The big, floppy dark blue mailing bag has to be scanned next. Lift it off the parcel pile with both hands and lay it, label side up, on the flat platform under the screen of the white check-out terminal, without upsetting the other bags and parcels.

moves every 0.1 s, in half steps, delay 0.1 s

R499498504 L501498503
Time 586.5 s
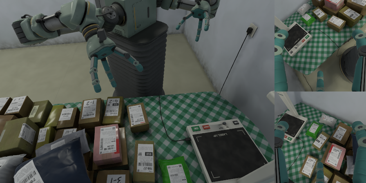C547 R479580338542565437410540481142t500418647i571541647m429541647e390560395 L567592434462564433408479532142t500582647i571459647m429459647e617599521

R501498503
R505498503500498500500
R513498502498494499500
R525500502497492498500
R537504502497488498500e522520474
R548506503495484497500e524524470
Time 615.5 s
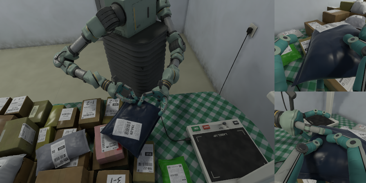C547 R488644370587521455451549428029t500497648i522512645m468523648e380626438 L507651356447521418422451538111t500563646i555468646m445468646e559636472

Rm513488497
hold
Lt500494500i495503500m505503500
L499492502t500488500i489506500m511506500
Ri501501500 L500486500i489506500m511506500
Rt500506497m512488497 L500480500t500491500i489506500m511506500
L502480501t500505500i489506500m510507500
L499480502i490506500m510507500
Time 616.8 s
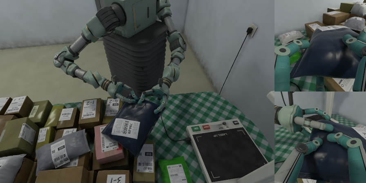C547 R488644370587521455451549428029t500498648i523512645m468522648e380626438 L507647355448521417421451538076t500562646i530483647m464479647e560634471

Ri500501500 L499486504i489506499m500501499
L499488504i488506499
L499490504t500488500i491504496m510506497
L498490503t500476499i480511489m527515491
Lt500489500i499501499m500500499
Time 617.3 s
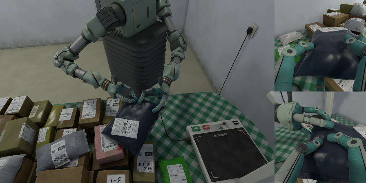C547 R488644371587521455451549428029t500498648i523512645m468522648e380626439 L507645355448521417421451538068t500560646i521488648m463479647e560634471

Ri498500500m514488496 Lt500489500m495497500
Rt500506496 Lt500488501
Lt500488500
Lt500488500i498501499m501500500
Rt500507497m514488496 Lt500487499m500501500
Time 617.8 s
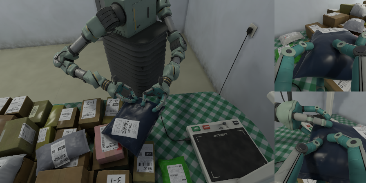C547 R488644371587521455451549428029t500498647i523512645m468522648e380626438 L507645355448521417421451538057t500538647i522487647m460477647e560634471

Rt500509496i495498499m517486495 Lt500487499m500501500
Rt500510495i494498498m518486494 L501496503t500487500m500501500
Ri495498498m517486495 Lt500492497i489507495m512507498
Rt500507496i498500499m515488496 Lt500483492i476514487m528517493
Rt500506497i501502501m513489497 Lt500474485i467519477m542525484
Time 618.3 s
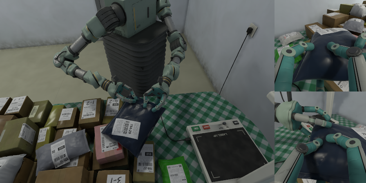C547 R488644370587521455451549428026t500498647i521511645m469521648e380626438 L506645355448521417421451538051t500526648i519489646m456474647e560634471

R501492503t500505497i502503501m511490497 L501492503t500475486i471516479
R503478502t500504498i503503501 L503476502t500481490i477511484m532519485
R507462500m510490498 L507458500t500485493i481508488m528516487
R511444498i502503501 L511440498500500500500t500485493
R515434495i500502500m512490497 L514432497t500484492i481509486m529515487
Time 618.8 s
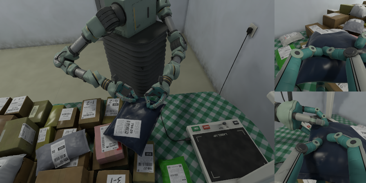C547 R488642370587521455451548428029t500497648i524512645m468522648e381626439 L507643355448521417421451538015t500511641i503501639m472485644e561633471

R522430493502500501500t500506497i499501500m513489497 L520428494t500483491i480509485m529516486
R529432488 L528428490i480510484m529516486
R545434479m514490496 L543432482t500482490i479510483m529516485
R558438473t500506497i499499499m515490496 L557436475499500497500i479511482m530515485
R571440468 L570440469
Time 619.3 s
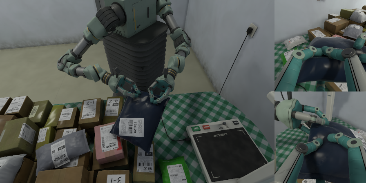C547 R493630368587522455451549428029t500498647i523514646m466520649e386632434 L512630353448522418421451537012t500510642i501500640m473487644e566626468

R574446467499500502500 L573444469t500482489i479512482
R564456472i499500500 L562454474
R547466478t500505497i499500500m516491496 L546464480499500502500t500481488
R528478490 L525476490i478512481m530515484
R514486497499500502500
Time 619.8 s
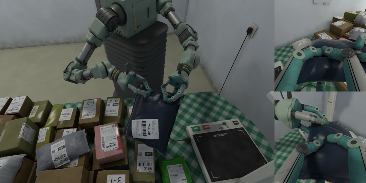C547 R506621361587522455450549428027t500500647i522513645m466519648e398636417 L525620346448523418421451537011t500510643i501500641m474487644e571615464

hold
R501494503
hold
hold
Rt500503498i501500500m515492496
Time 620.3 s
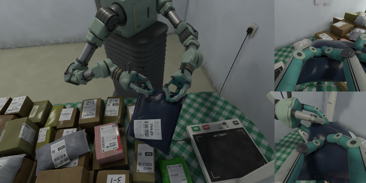C547 R508619361586523455450548428027t500501646i522513645m466519648e400636414 L527619346447523418421451537011t500509643i501499641m473487644e571614463

Rt500503499
Ri501501501m514492497 L497496505
hold
Rt500505497i499499500m516491496
Ri498499499
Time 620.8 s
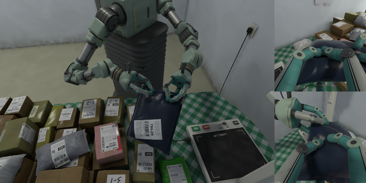C547 R508619361586523455450548428028t500500647i523513645m466519648e399636414 L526619346447523418421451537011t500509643i500499641m473487644e571614463

Ri499499499m516491496
Rt500502499i501500500m515491497
Ri502501501m514492497
hold
hold
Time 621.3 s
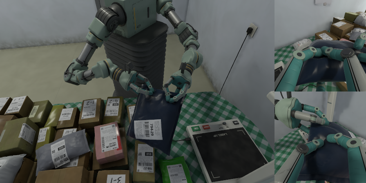C547 R508619361586523455450548428027t500500647i522513645m466520649e399636414 L526619346447523418421451537010t500509643i500499641m474487644e571614463

hold
Rt500502499m514492497
hold
Ri501501500m513492497
hold
hold
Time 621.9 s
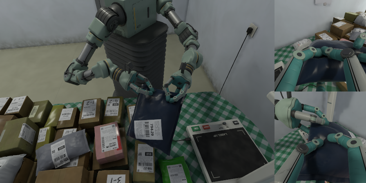C547 R508619361586523455450548428029t500500647i524514646m466520649e399636414 L526619346447523418421451537010t500509643i500499641m474487644e571614463

Rt500504498i499499500m515491497
Rt500506497i496498499m518490496
Rm519489495
Rm518490495
Rt500503498i501500500m515491496
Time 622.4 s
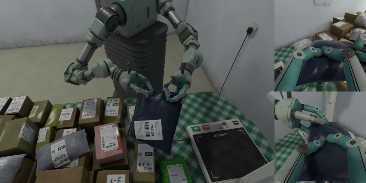C547 R508619361586523455450548428027t500502646i521512645m467520649e399636414 L526619346447523418421451537010t500509643i500499641m474487644e571614463

Rt500502499i502501501m514491497
Rt500501499i503502501m513492497
Rt500501499i503502501m512492497
hold
Rt500502499i502501500m512493497
Rt500504498i499499499m515491496
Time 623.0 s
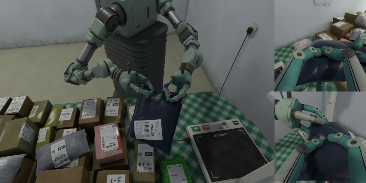C547 R508619361586523455450548428029t500499647i524514646m466520649e399636414 L526619346447523418421451537010t500509643i500499641m474487644e571614463

Rt500505497i496498499m517490496
Rt500507496i494497498m520488495
Rt500507496i495497498
Rt500505497i497498499m518489495
Rt500503499i501501501m515490496
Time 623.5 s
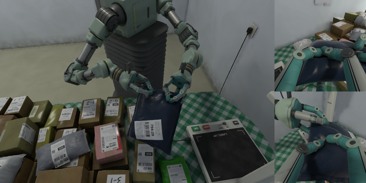C547 R508619361586523455450548428026t500502646i520512644m467520648e399636414 L526619346447523418421451537010t500509643i500499641m474488644e571614463

Rt500502499i504502502m514491497
Rt500502499m513492497
Rt500502499i504502501m512492497
Ri503502501
Rt500502499m511492498
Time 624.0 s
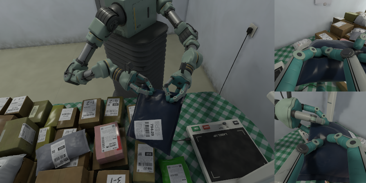C547 R508619361586523455450548428027t500499647i522513646m467520649e399636414 L526619346447523418421451537010t500509643i500499641m474488644e571614463

Ri502501500
Rt500503498i501500500m512492497
Rm513492497
Rt500504497i498499499m515491496
Rt500505498i497498499m517490496
Rt500507497i494497498m519488495
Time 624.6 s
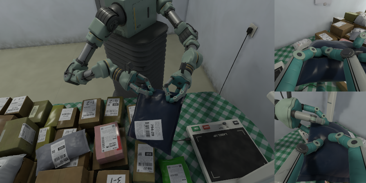C547 R508619361586523455450548428030t500500647i525514646m466521649e399636414 L526619346447523418421451537010t500509643i500499641m474488644e571614463

Rt500508496i493496498m521487494
Rt500506496i496498498m519488494
Rt500504497i501500500m516490495
Rt500502498i504502501m513490496
Rt500502499i505503502m512491497
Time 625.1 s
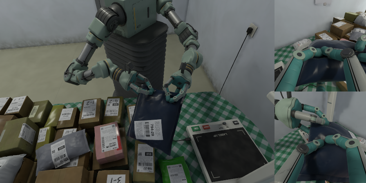C547 R508619361586523455450548428024t500501646i518511644m469520648e399636414 L526619346447523418421451537010t500509643i500499641m474488644e571614463

hold
Ri503502501m511492497
Rt500503498
Rt500504498m512491497
Rt500506497i497498499m516489496
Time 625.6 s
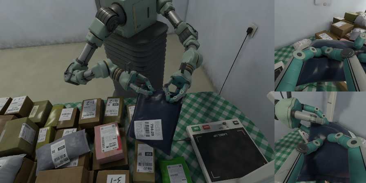C547 R508619361586523455450548428029t500499647i524514645m467521648e399636414 L526619346447523418421451537010t500509643i500499641m474488644e571614463

Rt500509495i493496498m521487494
Rt500510494i492495497m522486493
Rt500508495i495497498m520487494
Rt500505497i499500500m517488495
R502496504t500503498i503502501m514490496 L501496506
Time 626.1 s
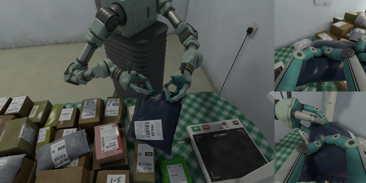C547 R508619361586523455450548428023t500502646i517510643m469520648e399636414 L526619346447523418421451537010t500509643i500499641m474488644e571614463

R509496504500498500500t500502499i505503502m513491497 L516496515498496499500
R521498504500496500500t500502499i505503502m511491498 L535498527498492499500
R534498499499492502500i505503502m511492498 L553500539498486499500e543522540
R545500493499490502500t500503498m511492497 L565500547497482501500e548528548
R552500486499488502500t500503498m511493497 L571500549497480501500i479513481e546532554
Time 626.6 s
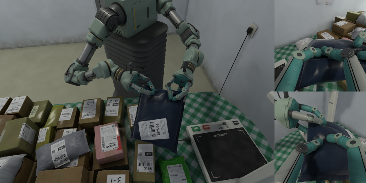C547 R510620361587523457451549428028t500499647i522513645m467520649e401636412 L531620348451523416419452534010t500509643i500499641m473488644e575615466

R557502478499486502500i502501500 L573500550499478502500t500481488e542530553
R563502465499486502500t500505498i499500500m514493497 L571500544500478500500i479513481m528515485e534530551
R569502457499486502500t500509496i495497498m519491495 L570500539500478500500
R570502448500488500500t500511494i491495497m523489494 L564502527500480500500t500481488
R570500443499488502500i493496497m522490494 L557502516498482499500
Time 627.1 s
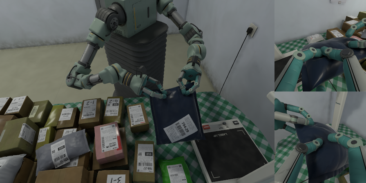C547 R522621356591524465458548423029t500498647i523513646m465517648e409633401 L546621356464523410415451521008t500508643i499498641m477489643e583622477

R568500439499490502500t500507496i498499499m519492495 L547502505498484499500m526513486
R566498436499490502500t500505497i503502501m515494496 L541500496498486499500t500483489i480514482m526512487
R564500434500492500500t500504498i505503502m514495497 L537500491500486500500t500484490i481514484m525511488
R564498434500492500500t500504498i505503502m513494497 L534498484500488500500t500485491i483514485m525510489
R566500436498492499500i504503502m513493497 L533500479500488500500t500486491i484513486m524510489
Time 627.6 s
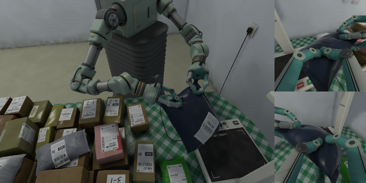C547 R536622344593525473464548420026t500498648i520511644m466519648e421628389 L557622356476523406413452510009t500507643i498497641m475490644e584624479

R566498436497494501500i503502501 L531500475500490500500t500487492i485511488m523509491
R567500438499494502500 L531500470498490499500t500488493i487510490m521508491
R567498438500494500500t500507497i499499500m516490496 L531500468498490499500t500489494i488510491m520507492
R565498440500494500500t500509496i497498499m519489495 L530500465499490497500t500490495i489509492m521505492
R565498440500494500500t500509495i496497498m520488494 L530498462499490497500t500491495i490508492m520504493
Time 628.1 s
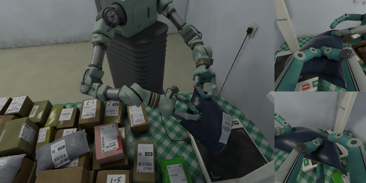C547 R549623331594525478468548418032t500497648i524514646m465521649e436626381 L565623350484524404413451502011t500508644i499498642m471491646e581623476

R565498440500494500500t500507496i498499499m518488495 L529500459499490497500t500492496i491508494m520504494
R567498441499494502500t500505497i501500500m516489496 L529500459499490497500t500493496i492507494m520503494
R569498442499494502500t500504498i503502501m515490496 L530500458501490498500t500494497i493507495m520502494
R569498442t500503498m514490496 L531498456501490498500t500495497i493506495m520502494
R570498443500496500500i503502501m513491496 L532500454501490498500i494506496m519501495
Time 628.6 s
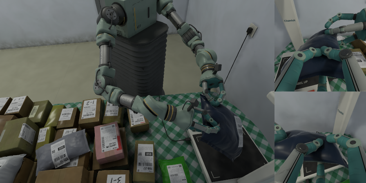C547 R563624318595526483472548417028t500499647i522512645m466522649e456622376 L572623341492524403413451496015t500508645i500497643m467490647e577618469

R568498447500496500500t500504498i501501500m514490496 L532500454499490497500
R561496454498494499500t500506497i498499499m517489495 L527498458499492497500
R553496463t500509496i494496498m521486494 L524498468499492497500i493507495m522503494
R538494479t500510495i493496498m522485493 L515496481
Rt500508496 L506494494
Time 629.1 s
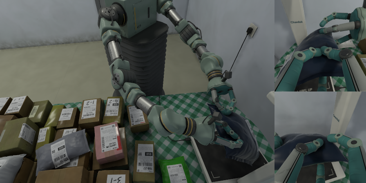C547 R576625306596526487476548416028t500500646i522513645m466521649e480610373 L579624331498523403414451490016t500508645i500497643m464490647e569607459

Rt500505497i499500500m517488494
Rt500502498i504502501m514489495 Lt500494497
Rt500501499i505503502m513490496 Lm523503494
Ri505503502m512490497
Rt500502499i504502501m512490497
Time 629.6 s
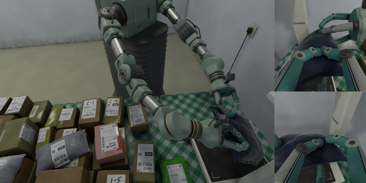C547 R579625305596526487476548415026t500500646i520512644m467522649e486604374 L580624329500523403414451489016t500509645i501497643m465489647e566603456

Ri503502501 Lm522503494
Li493506495
Rm512490497 Lt500495497
hold
Rt500505497i498499499m515488495 Li494506496
